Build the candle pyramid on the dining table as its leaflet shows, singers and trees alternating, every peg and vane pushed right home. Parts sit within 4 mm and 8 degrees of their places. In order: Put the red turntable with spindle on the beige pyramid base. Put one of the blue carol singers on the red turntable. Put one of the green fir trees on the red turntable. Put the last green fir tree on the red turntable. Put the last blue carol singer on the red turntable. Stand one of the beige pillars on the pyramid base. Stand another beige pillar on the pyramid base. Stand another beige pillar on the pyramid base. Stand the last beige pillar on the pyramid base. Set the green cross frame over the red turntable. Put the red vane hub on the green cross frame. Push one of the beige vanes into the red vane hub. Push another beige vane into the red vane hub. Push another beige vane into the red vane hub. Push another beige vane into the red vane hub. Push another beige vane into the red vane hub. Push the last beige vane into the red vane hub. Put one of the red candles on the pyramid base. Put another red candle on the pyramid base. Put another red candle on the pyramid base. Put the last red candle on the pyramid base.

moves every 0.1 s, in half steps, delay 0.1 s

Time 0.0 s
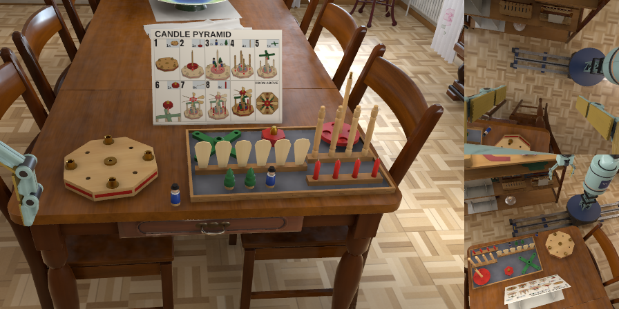C534 R409623375500600500400500490176e338447350

hold
B500498500
B500493500
B500485500
B500477500
B500470500
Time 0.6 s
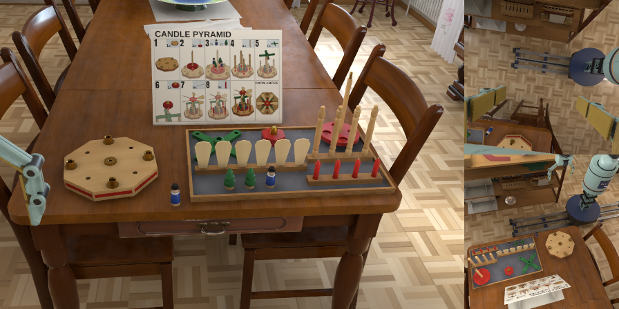C534 R412623376500600500400500490176e341447350

B499463500
B499457500
B500451500
B500446501
B499441501
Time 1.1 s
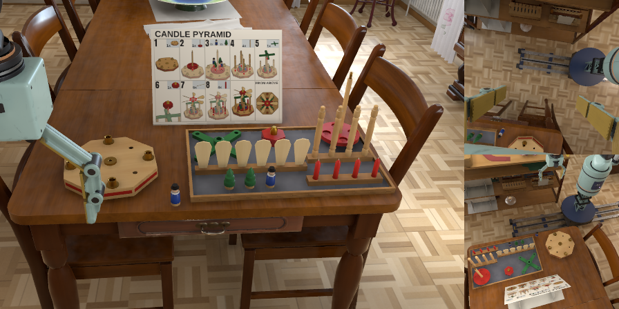C534 R434623378500600500400500490176e360447352

B499437500
B500434500
B499431500
B499430500
B499429500
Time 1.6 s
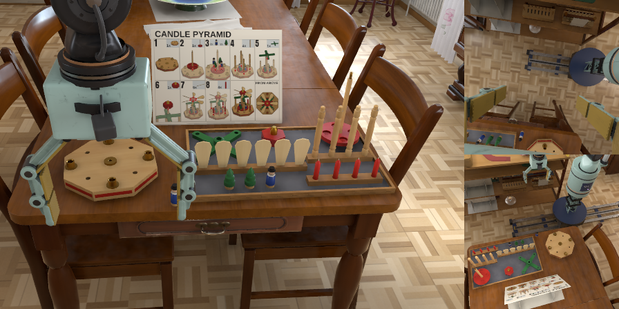C534 R467623381500600500401500490176e393447355

B499428501
B499429501
B500431500
B500434500
B499436500
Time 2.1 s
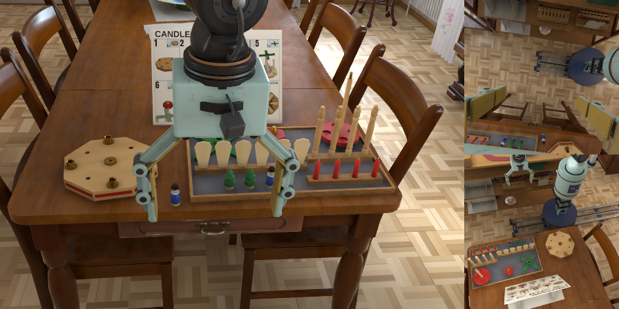C534 R507623385500600500401500490176e437447359

B499441500
B499446500
B499450500
B500456500
B500462500
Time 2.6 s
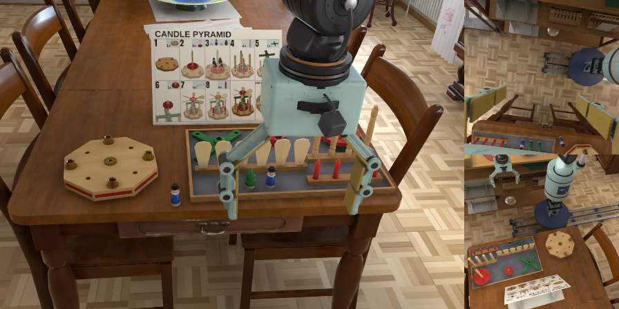C534 R534623387500600500401500490176e464447362

B499470501
B499477500
B500484500
B500492500
hold
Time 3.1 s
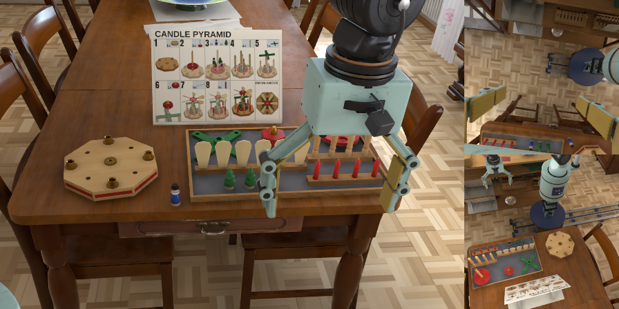C534 R545623388500600500401500490176e475447363

hold
hold
hold
hold
R500502500
R500508500e500508500
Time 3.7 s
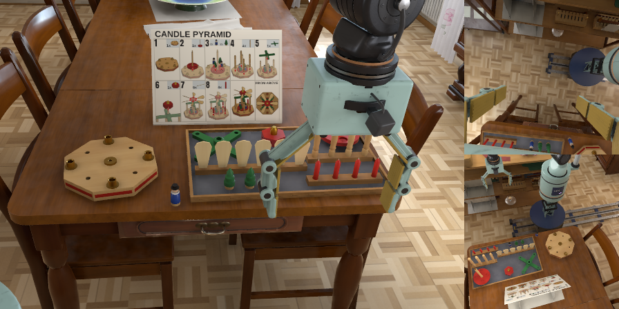C534 R545623388500600500401500490176e475447363

R500522500e500522500
R500538500e500538500
R500550500e504546501
R500554500e508548503
R500550500e504544501
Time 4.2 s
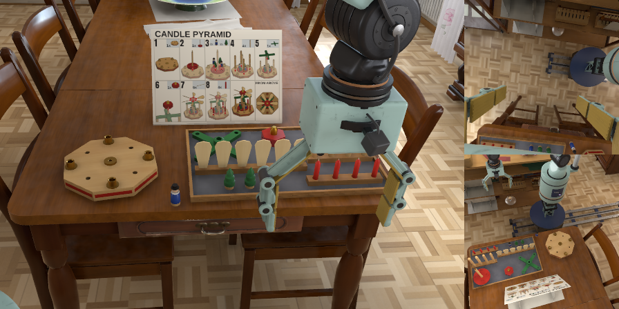C534 R545633388500600500401500490176e476456363

R500542500e500542500
R500540500e498542499
R502540501e498542499
R500544500e500544500
R500542500e498542499
